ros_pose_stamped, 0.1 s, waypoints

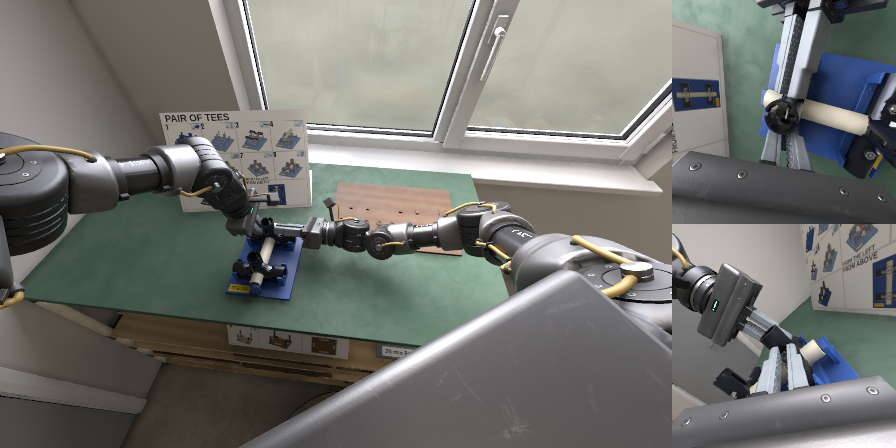R 594 -85 82, 52 85 0, 74 -46 -49, 10. L 620 -34 83, 17 -20 -96, -82 51 -26, 8. Base. Camera 120 -33 654, 57 -27 -77, -43 -90 0
right_pose: {position: {x: 0.5935, y: -0.0850, z: 0.0821}, orientation: {x: -0.685, y: -0.177, z: -0.509, w: 0.490}}
right_gripper: {position: 0.0098}
left_pose: {position: {x: 0.6195, y: -0.0339, z: 0.0831}, orientation: {x: -0.476, y: 0.869, z: -0.132, w: 0.028}}
left_gripper: {position: 0.0084}
base: {forward: 0.0000, left: 0.0000, turn_left: 0.000}

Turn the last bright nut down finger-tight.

right_pose: {position: {x: 0.5928, y: -0.0843, z: 0.0831}, orientation: {x: -0.682, y: -0.188, z: -0.517, w: 0.481}}
right_gripper: {position: 0.0093}
left_pose: {position: {x: 0.6202, y: -0.0347, z: 0.0839}, orientation: {x: -0.474, y: 0.870, z: -0.133, w: 0.029}}
left_gripper: {position: 0.0004}
base: {forward: 0.0000, left: -0.0001, turn_left: 0.000}
